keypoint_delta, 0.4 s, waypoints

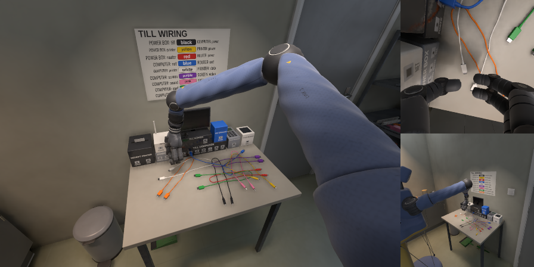R -161 609 683, -16 98 -11, 53 -1 -85, 22, tips 0 -23 159, 15 21 160, -15 21 160. Base. Head -17 32. Camera 1494, 0 54 84, 100 0 0

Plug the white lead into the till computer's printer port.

R481558504509502504526502505t500500499i500500500m500500500 B500500500
